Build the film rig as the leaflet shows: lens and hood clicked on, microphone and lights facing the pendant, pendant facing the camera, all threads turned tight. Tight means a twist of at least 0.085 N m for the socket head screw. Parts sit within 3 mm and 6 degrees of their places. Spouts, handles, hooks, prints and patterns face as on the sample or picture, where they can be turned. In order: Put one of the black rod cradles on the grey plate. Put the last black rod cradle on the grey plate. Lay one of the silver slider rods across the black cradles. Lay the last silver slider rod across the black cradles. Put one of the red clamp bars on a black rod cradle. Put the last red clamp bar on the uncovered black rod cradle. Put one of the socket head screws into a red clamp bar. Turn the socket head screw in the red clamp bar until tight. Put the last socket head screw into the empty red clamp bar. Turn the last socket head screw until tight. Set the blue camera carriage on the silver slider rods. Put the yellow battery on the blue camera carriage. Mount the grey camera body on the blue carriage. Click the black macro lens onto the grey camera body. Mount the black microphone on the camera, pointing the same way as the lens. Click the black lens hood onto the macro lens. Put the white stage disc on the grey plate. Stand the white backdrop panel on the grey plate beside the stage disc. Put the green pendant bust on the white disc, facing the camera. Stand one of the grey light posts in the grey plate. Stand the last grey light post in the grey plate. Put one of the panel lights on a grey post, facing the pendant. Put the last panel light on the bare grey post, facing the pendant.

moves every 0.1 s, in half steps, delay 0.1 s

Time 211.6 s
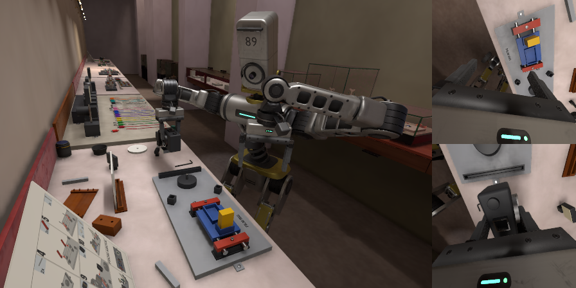C522 R458591483501600500412501453058e432548546 L541574391500600500400500505110e613536391

R555474404500552500500e493444380 L586510432500466500500
R557480400500552500500e505446378 L586520432500466500500
R557484400498554502500e515454380 L582532434500466500500
R557488400498554502500e527460383 L576542440500468498500
R557492398500554500500e537466385 L559550454500476498500
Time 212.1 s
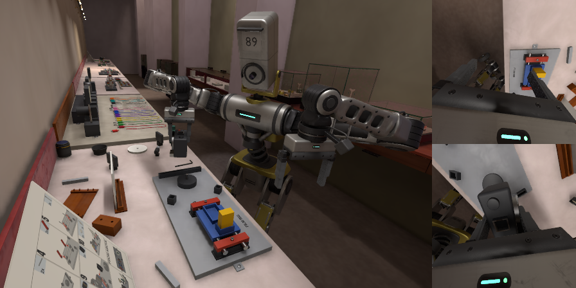C522 R473586457500600500400500499058e434535514 L563579373499600501403500474110e629546396

R557494398498554500500e545472393 L539550469498484500500
R557498400498554500500e551478399 L520538485498492500500
R557500400498554500500e559482404 L508524494
R557502398498554500500e567488406 L502512498
R555504398500554500500e573496410 L500506500
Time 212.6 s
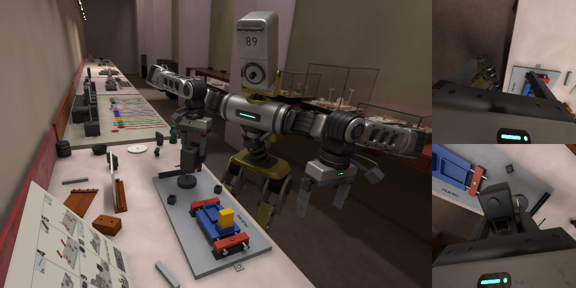C522 R489586429500600500412500548058e449529486 L570589367500600500407500464110e634551398

R555510398500554500500e578504416
R555514400498554500500
R551522407498550500500
R544526417498544500500
R532534439498532500500
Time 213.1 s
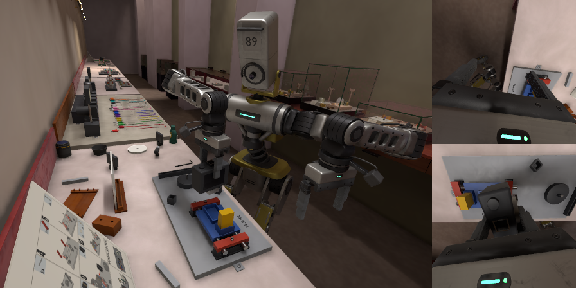C522 R504590403500600500444500583058e471534465 L571589367500600500407500464110e634551398

R517536462498520500500
R503532482500510500500
R498524494
hold
hold
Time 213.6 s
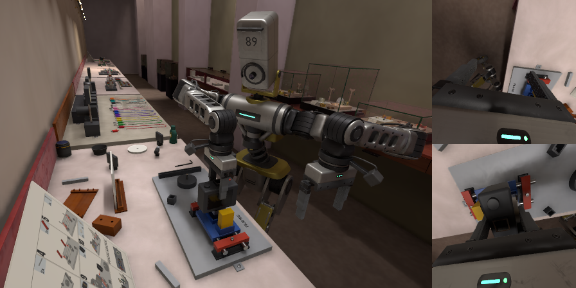C522 R507599396500600500455500590058e476539461 L570589367500600500407500464110e634551398

hold
R500498502
hold
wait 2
R498500500
R498504500
